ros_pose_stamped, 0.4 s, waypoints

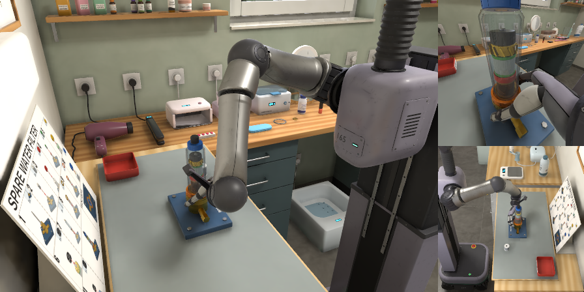R 462 -123 71, 46 -58 -67, -78 -62 0, 71, tips 13 -2 105, 20 82 105, 6 81 105, -8 34 55. Base. Camera 652 501 533, -33 -83 -45, -93 37 -1
pose: {position: {x: 0.4617, y: -0.1228, z: 0.0710}, orientation: {x: 0.822, y: -0.399, z: 0.367, w: 0.175}}
gripper: {position: 0.0709}
thumb: {thumb_x: 0.0127, thumb_y: -0.0022, thumb_z: 0.1049}
index: {index_x: 0.0201, index_y: 0.0816, index_z: 0.1055}
middle: {middle_x: 0.0058, middle_y: 0.0810, middle_z: 0.1052}
ring: {ring_x: -0.0082, ring_y: 0.0339, ring_z: 0.0555}
base: {forward: 0.0000, left: 0.0000, turn_left: 0.000}

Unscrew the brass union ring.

pose: {position: {x: 0.4611, y: -0.1229, z: 0.0706}, orientation: {x: 0.819, y: -0.405, z: 0.366, w: 0.179}}
gripper: {position: 0.0681}
thumb: {thumb_x: 0.0127, thumb_y: -0.0002, thumb_z: 0.1049}
index: {index_x: 0.0201, index_y: 0.0786, index_z: 0.1054}
middle: {middle_x: 0.0048, middle_y: 0.0780, middle_z: 0.1053}
ring: {ring_x: -0.0082, ring_y: 0.0339, ring_z: 0.0556}
base: {forward: -0.0001, left: -0.0001, turn_left: 0.000}
